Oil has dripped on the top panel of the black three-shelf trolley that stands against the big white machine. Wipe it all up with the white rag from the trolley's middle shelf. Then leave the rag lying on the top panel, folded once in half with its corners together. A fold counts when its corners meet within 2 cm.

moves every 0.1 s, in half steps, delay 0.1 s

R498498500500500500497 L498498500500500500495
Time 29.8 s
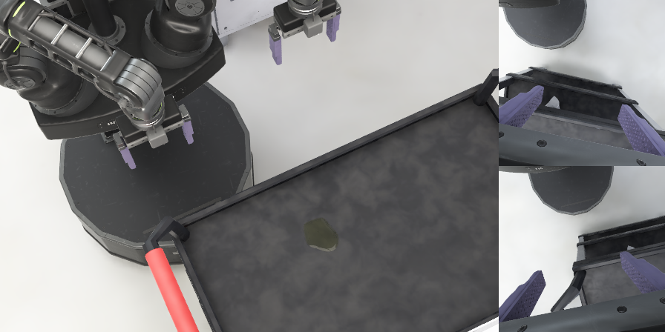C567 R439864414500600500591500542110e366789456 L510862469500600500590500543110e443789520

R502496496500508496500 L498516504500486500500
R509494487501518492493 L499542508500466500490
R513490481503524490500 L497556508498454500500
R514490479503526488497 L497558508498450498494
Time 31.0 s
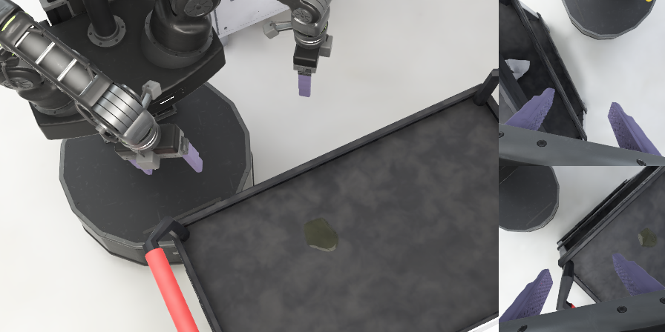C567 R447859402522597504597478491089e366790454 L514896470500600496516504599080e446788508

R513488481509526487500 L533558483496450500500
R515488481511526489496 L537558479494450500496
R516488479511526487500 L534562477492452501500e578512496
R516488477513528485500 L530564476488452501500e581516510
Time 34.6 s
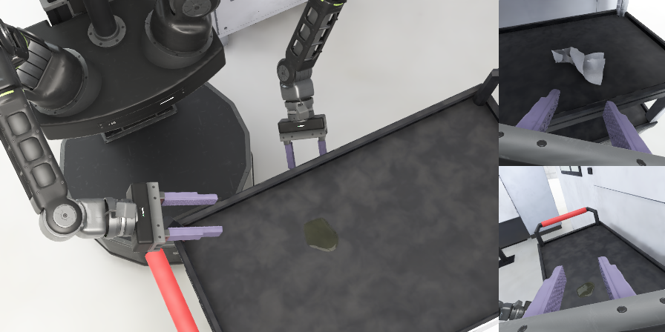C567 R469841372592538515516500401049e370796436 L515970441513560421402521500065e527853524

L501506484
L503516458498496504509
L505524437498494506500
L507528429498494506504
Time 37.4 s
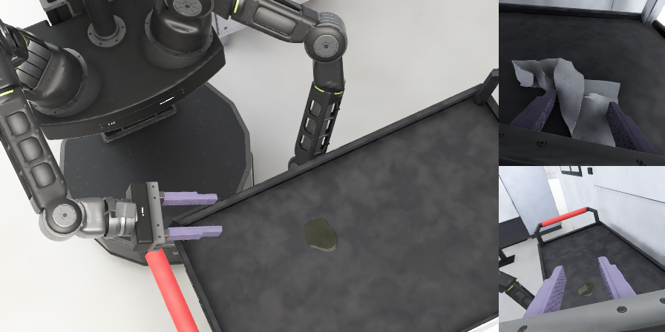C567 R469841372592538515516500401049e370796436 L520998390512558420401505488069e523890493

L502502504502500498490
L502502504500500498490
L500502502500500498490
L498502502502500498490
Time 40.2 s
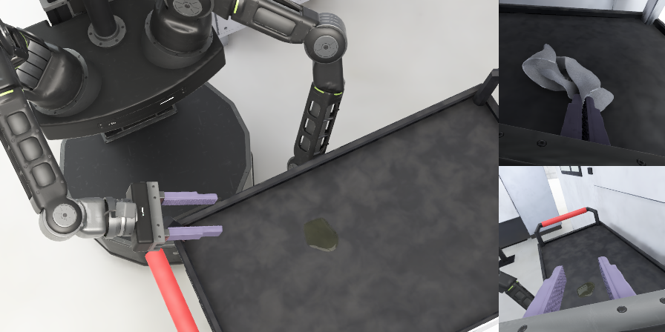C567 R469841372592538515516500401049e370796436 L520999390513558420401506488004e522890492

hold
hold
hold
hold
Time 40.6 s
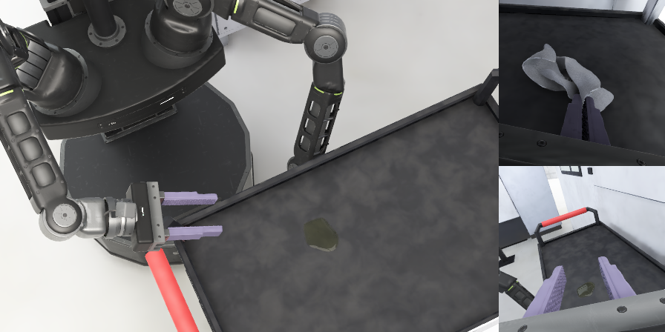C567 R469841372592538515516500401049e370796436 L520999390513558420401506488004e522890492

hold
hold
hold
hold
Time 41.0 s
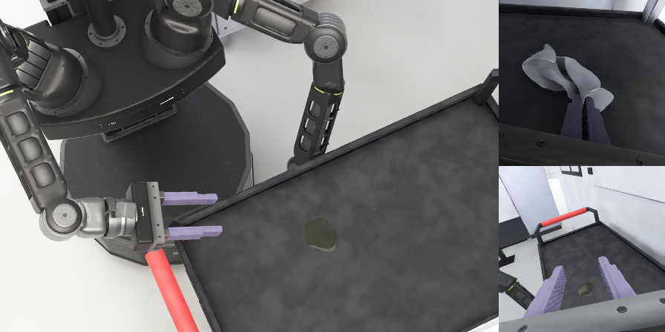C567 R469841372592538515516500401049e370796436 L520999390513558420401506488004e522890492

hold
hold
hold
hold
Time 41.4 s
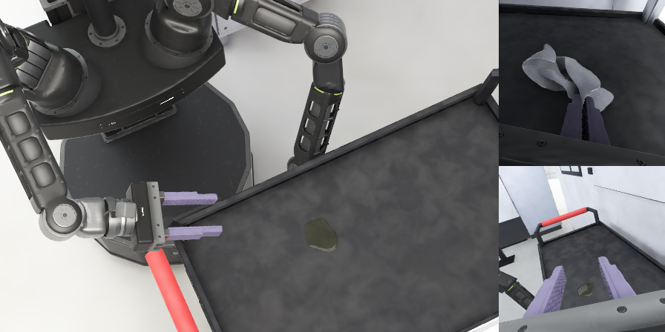C567 R469841372592538515516500401049e370796436 L520999390513558420401506488004e522890492

hold
hold
hold
hold
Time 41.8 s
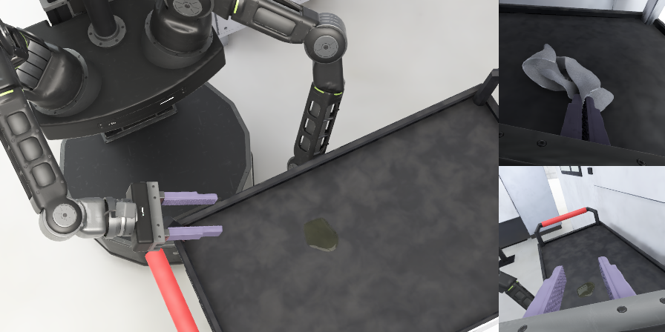C567 R469841372592538515516500401049e370796436 L520999390513558420401506488004e522890492

hold
hold
L494478527
L488456555
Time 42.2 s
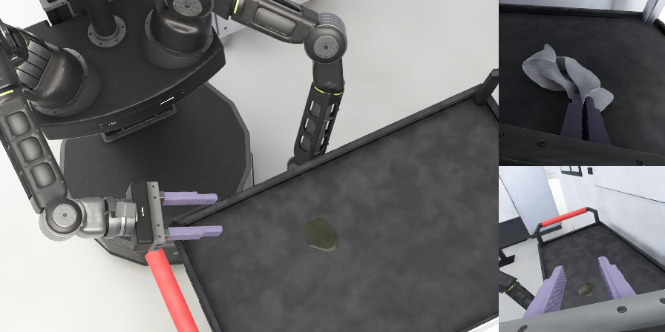C567 R469841372592538515516500401049e370796436 L520998391513558420401506488004e522890492

L486448575500502498500
L481452588500504496500e520444557
L477458594500504494500e515452559
L475462596499506492500e509460564
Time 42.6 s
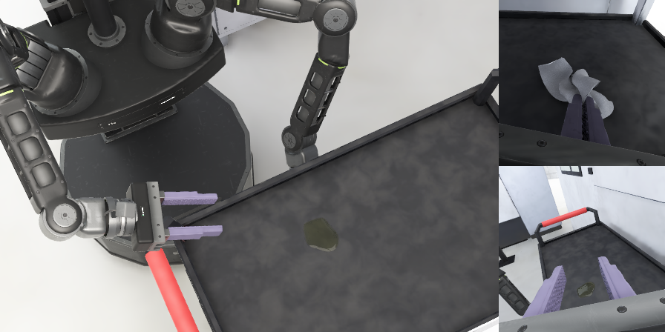C567 R469841372592538515516500401049e370796436 L516988408513559420401508489004e527878503

L477462598499506492500e507452562
Re508500501 L481460598504506494500e502444558
L489452593512508493500e497420544
L499444588517510493500
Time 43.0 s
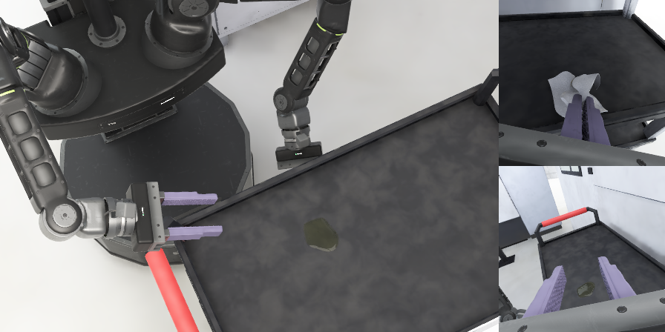C567 R469841372592538515516500401049e371796436 L512979430513560421401514494004e529867516

L510440579525510492500
L521436567532512494500
L526436554536512495500
L530436546536512497500
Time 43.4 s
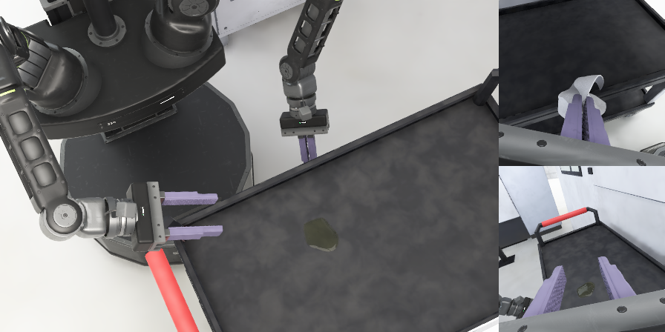C567 R469841372592538515516500401049e371796436 L516966446511575434402519505004e525841519

L531436540536512499500
L531436538536512499500
L531426536536512499500
L531416534536512499500
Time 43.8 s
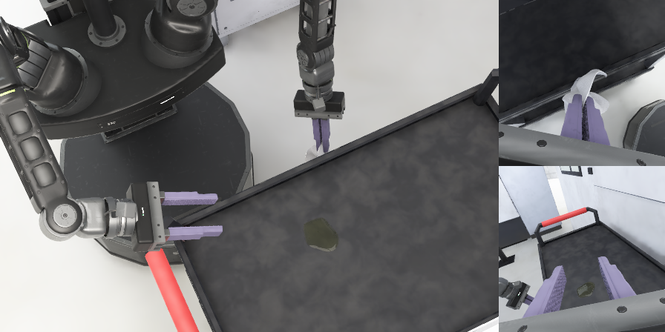C567 R469841372592538515516500401049e371796436 L523952455507589456403517519004e511816517

L524406528532508500500
L515398517524504500500
L504394502516502501500
L495394488508498499500
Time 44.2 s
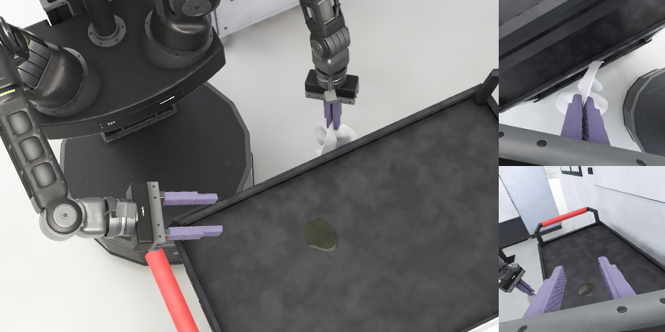C567 R469841372592538515516500401049e371796436 L528931460506597475404513526004e494801520

L488396479502494498500
L484396473500494498500
L484396471498494500500e406474483
L484396471496492500500
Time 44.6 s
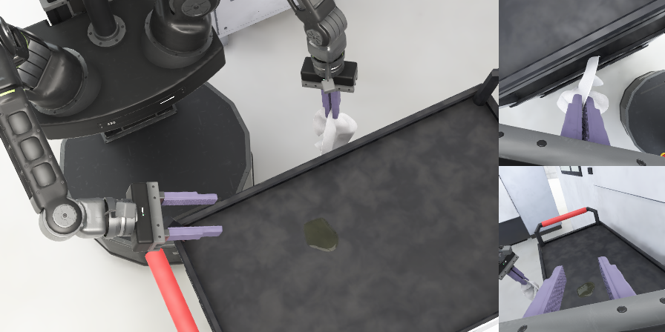C567 R469841372592538515516500401049e371796436 L526908455508597477403514522004e473791516

L486396473498492498500
L486396473498492498500
L484398469496492498500
L483402463494492498500
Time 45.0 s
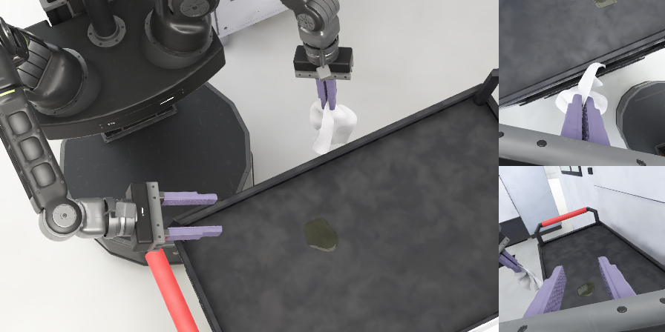C567 R469841372592538515516500401049e371796436 L523886448511596476402515515004e455788514

L484422443494490498500
L486450421492490497500
L491494410490492497500
L495534412488494497500
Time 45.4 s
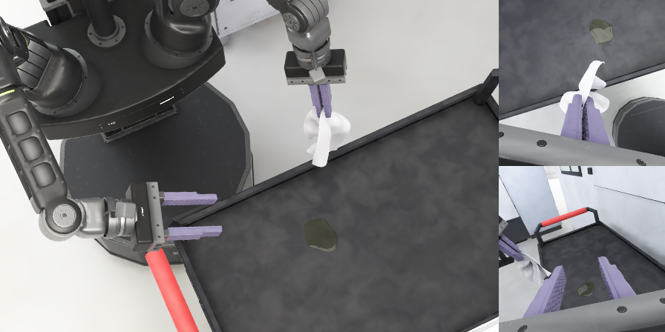C567 R469841372592538514516500401049e371796436 L520872434516595472402518508004e451788513

L500558420490494497500e554504468
L501568432490492497500
L504572446490492499500e534508451
L505574458492494501500e513510435
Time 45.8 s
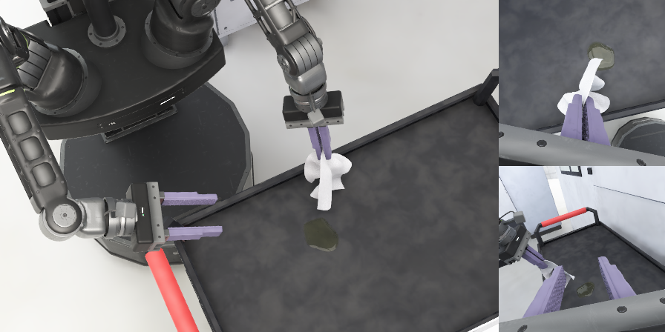C567 R469841372592538514516500401049e371796437 L520885417518592466402520501004e462789505

L510582467494494500500
L510590473496492502500
L511586481496492502500e500526418
L509570487498494502500e471530410
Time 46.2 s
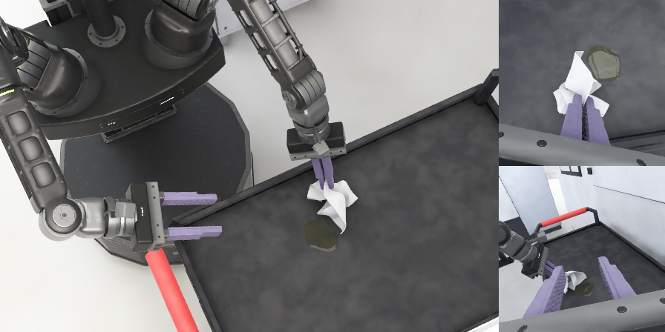C567 R469841372592538514516500401049e371796437 L522904409519592465402518494004e465792489

L505554492498496500500e455536411
L506540494498496500500e454538423
L506526496e468530446
Le486516475
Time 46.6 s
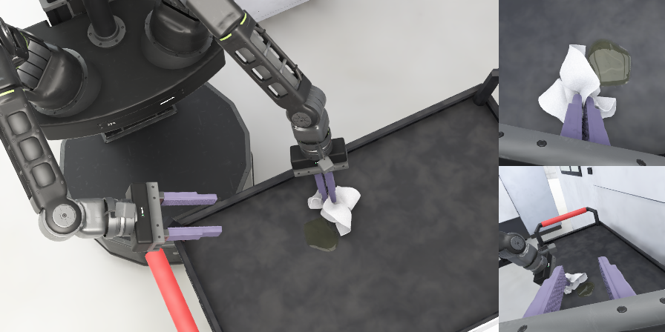C567 R469841372592538514516500401049e371796437 L523915406519592465402517491004e456800470

hold
hold
hold
L483504491
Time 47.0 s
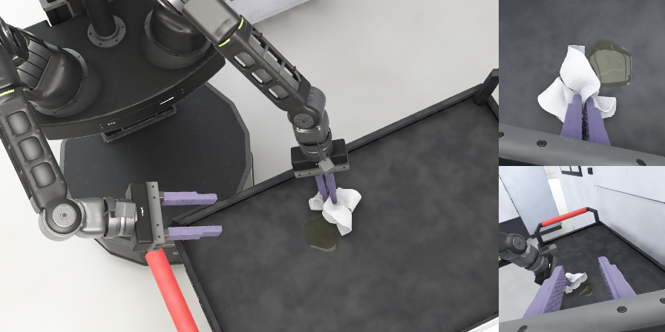C567 R469841372592538515516500401049e371796436 L524915406519591464402517491004e454802468

L454506471
L431506457
L424506454
L424506454
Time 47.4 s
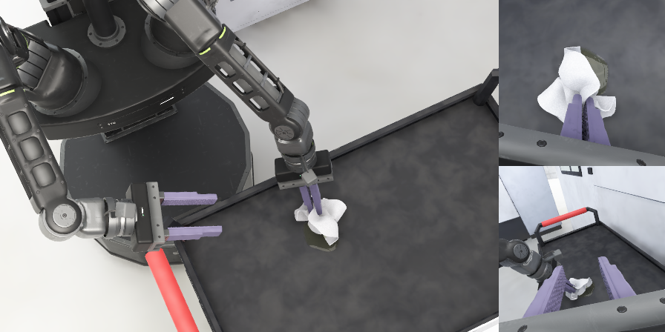C567 R469841372592538515516500401049e371796436 L513916399520591464402517491004e448803466

L424506454
L460506471
L520506504
L566506529
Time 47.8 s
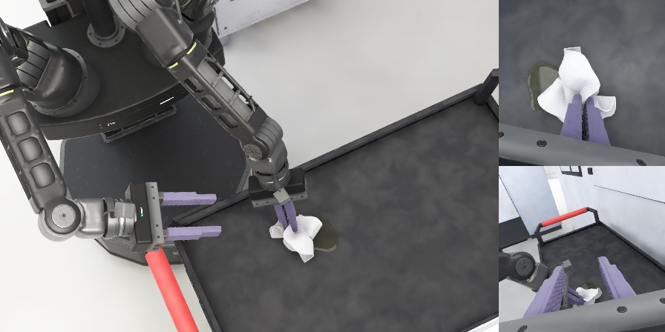C567 R469841372592537515516500401049e371796436 L503916391520591464402518491004e437807463

L583506536
L585506538
L585508542
L550504520
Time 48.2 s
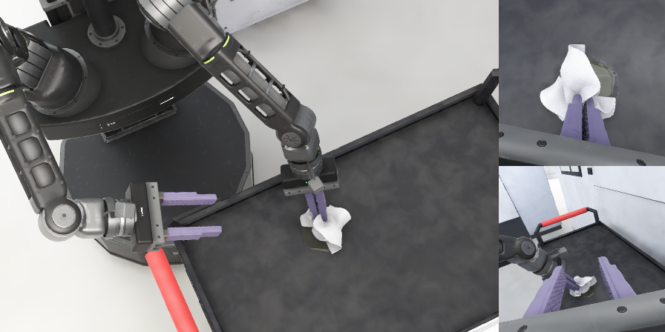C567 R469841372592537514516500401049e371796436 L520916397519591464402517491004e449806462

L485504483
L441504460
L424504452
L424506452
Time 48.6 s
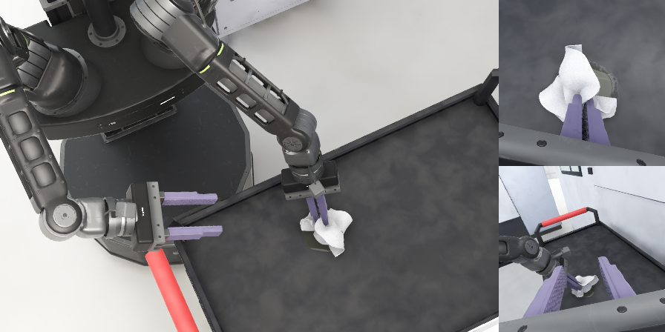C567 R469841372592538515516500401049e371796436 L517916393519591464402517491004e445809459

L424506454
L460506471
L522506504
L568506529
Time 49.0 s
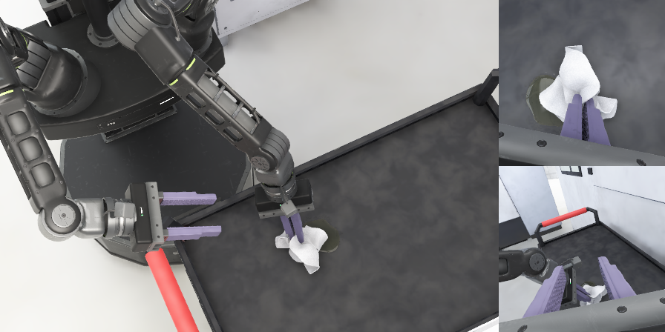C567 R469841372592537515516500401049e371796436 L506916385520591464402518491004e435813457

L585506538
L587502541500496504500
L565504531500498502500
L527508514502502498500
